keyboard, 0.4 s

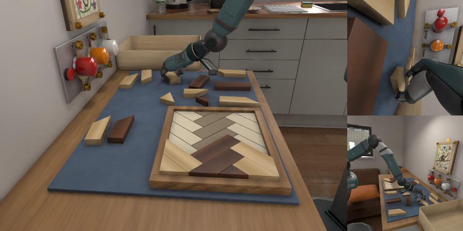R -18 352 975, -20 68 71, -97 -2 -25, 23, tips 15 20 124, 16 72 125, 6 44 74. Base. Camera 382, -1 48 88, 100 2 0

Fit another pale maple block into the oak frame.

> r1 w1 k5 e3 l1 x16 thumb 0 7 -1 index 0 -6 -1 middle 1 0 -4
